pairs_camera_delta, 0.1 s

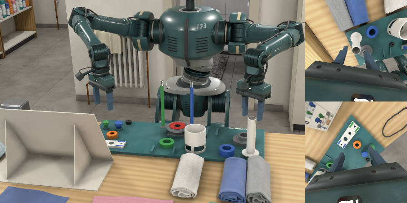R -188 10 1791, 5 92 40, -66 -27 70, 73. L 349 46 1626, 4 91 40, -70 -26 66, 50. Base. Camera 886, -4 -92 -40

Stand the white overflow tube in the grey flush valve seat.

R: position x=+0 y=+0 z=+0 | L: position x=+1 y=+16 z=+7 | base forward=+0 left=+0 turn_left=+0.0
